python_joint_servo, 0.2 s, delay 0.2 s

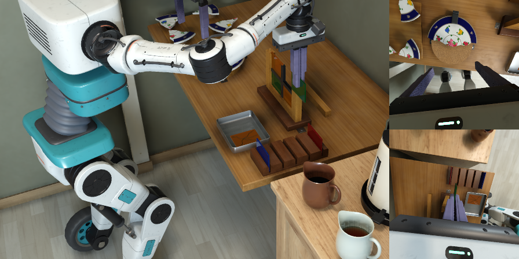R joints 120 70 -109 80 96 -102 -65, 451 -512 207, -2 -5 -100, -96 28 0, 3. L joints 97 8 -81 86 -84 100 -101, 434 -21 183, 0 0 -100, 0 -100 0, 128. Torso joints 304. Base. Camera -470 -1482 1131, 40 67 -63, 82 -57 -9
right.servo_j([2.096, 1.217, -1.905, 1.392, 1.668, -1.785, -1.140])
right.gripper.move(0.003)
left.servo_j([1.685, 0.137, -1.417, 1.495, -1.470, 1.748, -1.766])
left.gripper.move(0.128)
torso.move(0.304)
base.move(0.000, 0.000, 0.000)

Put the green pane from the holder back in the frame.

right.servo_j([2.066, 0.967, -1.869, 1.330, 1.728, -1.806, -0.964])
right.gripper.move(0.000)
left.servo_j([1.685, 0.137, -1.416, 1.494, -1.469, 1.748, -1.766])
